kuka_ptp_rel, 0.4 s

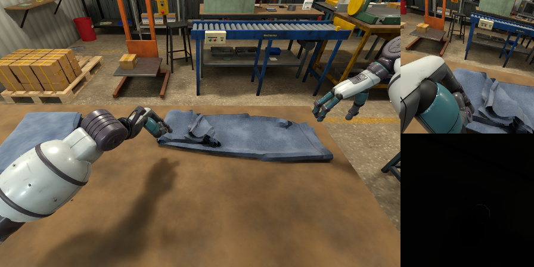R joints 85 44 -25 56 85 -108 -86, 790 -503 150, -1 0 -100, -1 100 0, 90, tips 21 3 153, 30 113 155, 6 113 155. L joints 57 44 -35 117 35 -59 82, 746 119 116, 20 -65 -73, -95 -30 0, 0, tips 30 -55 100, 26 -60 154, 9 -54 93. Torso joints 433. Base. Head 0 43. Camera 221 0 592, 73 0 -68, 0 -100 0

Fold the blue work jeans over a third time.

R: PTP_REL {A1 0.15, A2 1.28, A3 -3.36, A4 2.49, A5 3.37, A6 2.32, A7 2.55}
R: GRIP(86.3)
R: SET_thumb({thumb_x -0.1, thumb_y 2.5, thumb_z 0.0})
R: SET_index({index_x 0.0, index_y -3.0, index_z 0.0})
R: SET_middle({middle_x 0.0, middle_y -3.1, middle_z 0.0})
L: PTP_REL {A1 -0.23, A2 0.99, A3 0.50, A4 0.34, A5 0.87, A6 0.36, A7 -0.20}
